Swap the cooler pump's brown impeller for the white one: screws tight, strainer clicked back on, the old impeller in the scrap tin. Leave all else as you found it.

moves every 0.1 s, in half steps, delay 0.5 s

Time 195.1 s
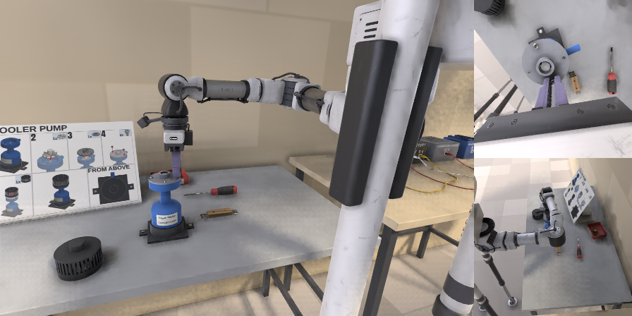C518 R461568419500600501494499600008e544512454

R500500500500624500500
R500500500500624500500
R500500500500624500500
R500500500500624500500
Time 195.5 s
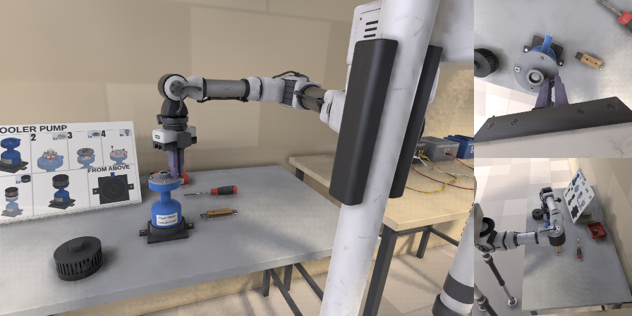C518 R461568419500600501569499572008e544510453

R500500500500624500500
R500500500500624500500e502490499
R500500500500622500500
R500500500500622500500
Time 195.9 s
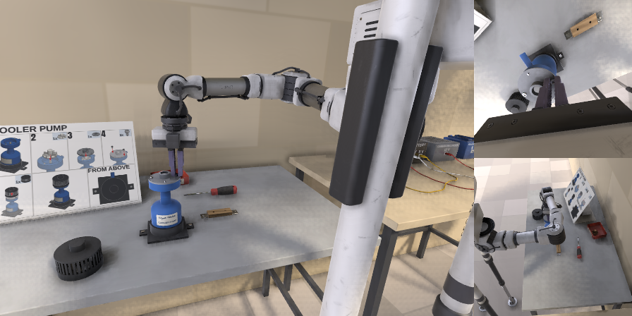C518 R461568419500600500600500494008e544507453

R500500500500624500500
R500500500500624500500
R500500500500624500500
R500500500500624500500
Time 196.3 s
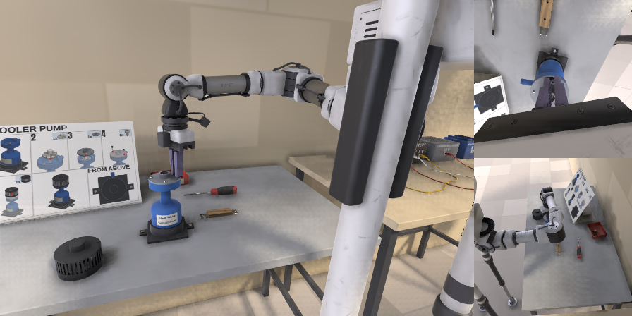C518 R461568419500600500561500420008e544504453

R500500500500624500500
R500500500502624499500e497482495
R500500500499624498500
R500500500499624498500
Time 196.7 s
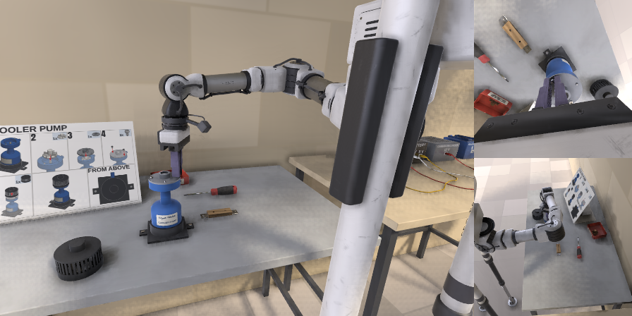C518 R461568419500600499480499402008e544501452

R500500500500624500500
R500500500502624499500
R500500500500616500504
R500500500500584500500
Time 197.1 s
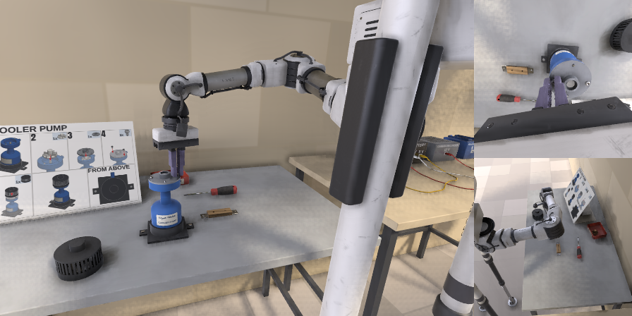C518 R461568419499600500413499452008e544496451

R500500500500546500500
hold
R498500501500504500500
hold
